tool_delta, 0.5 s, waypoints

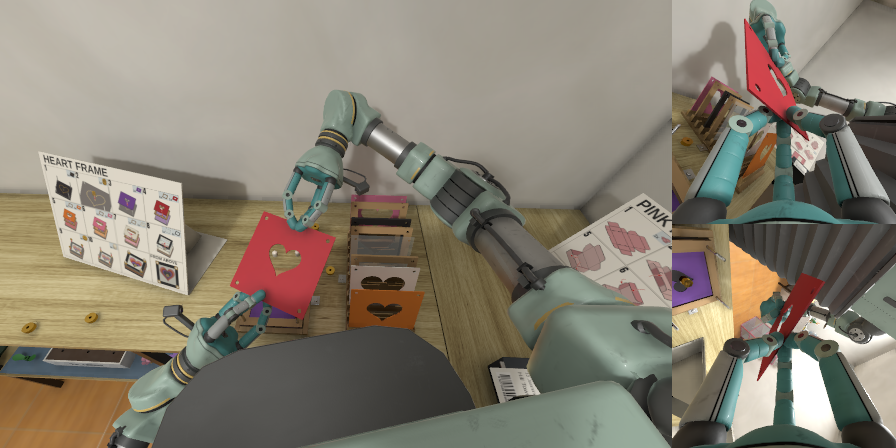R -68 380 320, -36 47 -80, -19 -88 -43, 0, tips 0 -8 146, 5 4 146, -5 4 146. L -132 451 210, 72 -41 56, -18 -89 -43, 3, tips 0 12 147, 8 -5 148, -7 -4 147. Base. Camera 668, 0 76 64, 100 0 0

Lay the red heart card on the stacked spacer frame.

R499497502t500498500i502501500m498501500 L501497498499500500525t500473484i469518474m529517474 B500499500
